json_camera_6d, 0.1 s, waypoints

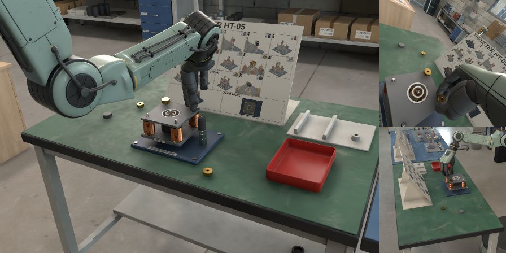R 7 -66 1081, 5 88 47, -7 -47 88, 15, tips 19 39 148, 31 72 151, 8 75 150, -13 49 72. Base. Camera 565, -5 -88 -47
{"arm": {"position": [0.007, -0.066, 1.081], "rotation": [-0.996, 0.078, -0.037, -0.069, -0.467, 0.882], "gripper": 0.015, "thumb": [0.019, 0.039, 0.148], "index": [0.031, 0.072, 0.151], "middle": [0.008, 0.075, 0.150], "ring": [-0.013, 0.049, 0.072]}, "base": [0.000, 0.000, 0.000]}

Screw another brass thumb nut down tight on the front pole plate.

{"arm": {"position": [0.008, -0.065, 1.081], "rotation": [-0.948, -0.109, 0.300, 0.315, -0.466, 0.827], "gripper": 0.001, "thumb": [0.021, 0.056, 0.144], "index": [0.029, 0.062, 0.147], "middle": [0.008, 0.064, 0.146], "ring": [-0.013, 0.050, 0.069]}, "base": [0.000, 0.000, -0.001]}
